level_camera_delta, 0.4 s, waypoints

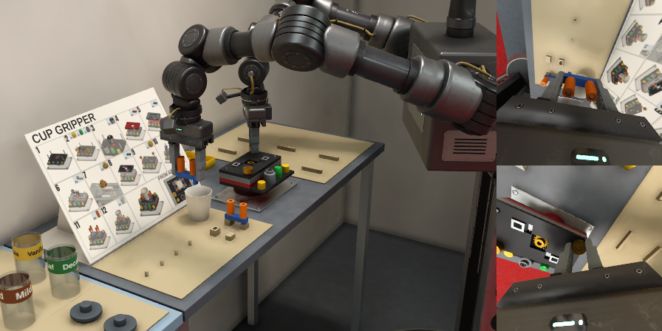R 14 634 1675, 0 100 0, -13 0 99, 24. L -134 578 1369, 0 100 0, -85 0 52, 55. Base. Camera 728, 0 38 92, 100 0 0

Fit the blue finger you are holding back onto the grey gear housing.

R500499500500430500510 L500500500500500500494 B500500500
